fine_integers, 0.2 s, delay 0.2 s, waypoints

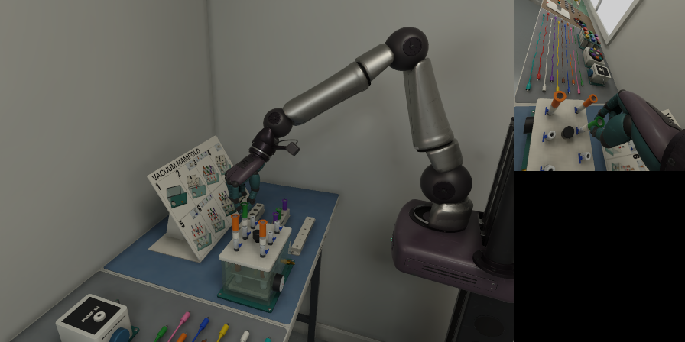R 510 261 218, 0 4 -100, 48 88 4, 2, tips 16 34 124, 16 57 125, 7 45 63, -11 42 56, -22 42 51. Base. Camera 112 912 643, 44 -81 -39, -88 -48 -1
50951,26066,21840,-7744,-30378,-605,226,1602,3366,12362,1639,5682,12524,672,4502,6295,-1053,4237,5614,-2205,4174,5095,0,0,0

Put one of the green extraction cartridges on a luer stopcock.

50907,25944,21249,-7746,-30377,-601,0,1834,6165,11123,2141,2898,11067,662,4397,6411,-1060,4227,5657,-2133,4079,5145,-51,24,-2
